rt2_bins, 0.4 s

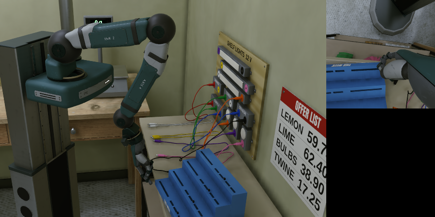R 391 60 77, 90 4 -44, -44 15 -89, 0, tips 33 78 94, 29 110 121, 5 41 64. Base. Camera 879 -1002 854, -37 83 -41, 91 41 2

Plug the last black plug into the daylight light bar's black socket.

0 141 136 126 128 126 133 255 128 128 128 128 128 128 128 128 128 128 128 128
